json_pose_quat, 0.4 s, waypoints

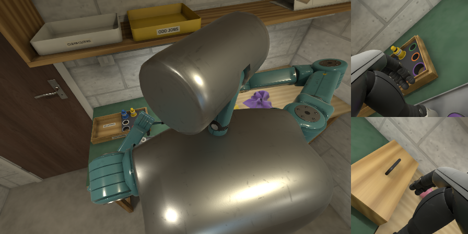R 430 -240 1004, 0 0 -100, 100 0 0, 96, tips 15 -12 123, 21 106 124, 4 106 125. L 442 176 913, 2 4 -100, -98 -21 -2, 42, tips 15 -18 124, 21 -75 125, 4 -75 125. Base. Camera -124 124 1609, 65 -14 -75, -27 -96 -6
{"right": {"position": [0.430, -0.240, 1.004], "rotation": [0.000, 0.707, 0.707, 0.000], "gripper": 0.096, "thumb": [0.015, -0.012, 0.123], "index": [0.021, 0.106, 0.124], "middle": [0.004, 0.106, 0.125]}, "left": {"position": [0.442, 0.176, 0.913], "rotation": [0.019, -0.777, 0.629, 0.005], "gripper": 0.042, "thumb": [0.015, -0.018, 0.124], "index": [0.021, -0.075, 0.125], "middle": [0.004, -0.075, 0.125]}, "base": [0.000, 0.000, 0.000]}

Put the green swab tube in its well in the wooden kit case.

{"left": {"position": [0.352, 0.129, 0.908], "rotation": [0.002, -0.791, 0.612, 0.005]}}
